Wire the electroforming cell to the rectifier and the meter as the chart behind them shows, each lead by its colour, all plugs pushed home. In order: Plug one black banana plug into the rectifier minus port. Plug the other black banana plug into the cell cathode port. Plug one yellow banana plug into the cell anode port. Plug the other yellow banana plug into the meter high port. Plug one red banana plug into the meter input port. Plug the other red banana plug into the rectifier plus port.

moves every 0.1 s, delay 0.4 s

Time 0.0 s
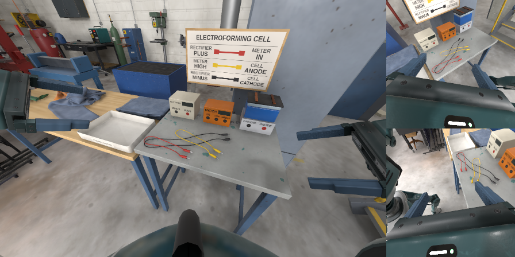C539 R555554291422552536538493592110e619588235 L435540317568546557548531418110e371572245

hold
B501500496
B504501487
B508501474
B512502461
B515502450
B517502441
B519502433
B521503428
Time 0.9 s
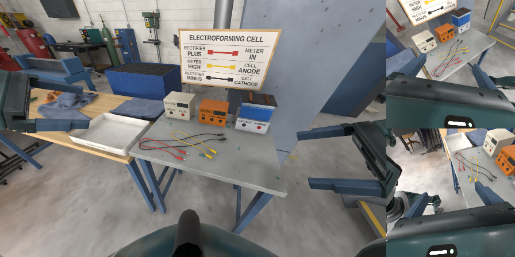C539 R555554291422552536538493592110e619588236 L435540317568546557548531418110e370572243

B522503425
B522503425
B522502427
B520502432
B518502439
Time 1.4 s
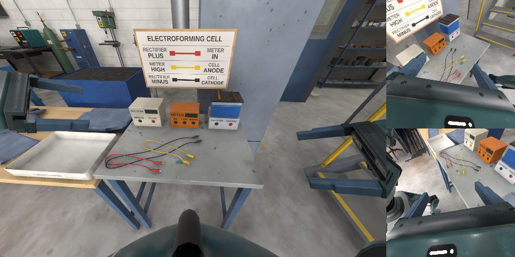C539 R555554291422552536538493592110e619588234 L435540317568547557548530418110e371572245

B515502447
B513502458
B509501470
B505501482
hold
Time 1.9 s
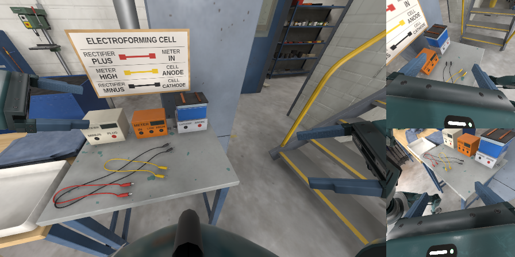C539 R555554291422552536538493592110e619588234 L435540317568547557548530418110e371572245

hold
hold
hold
L501510505498499500460
L502523510496497500460
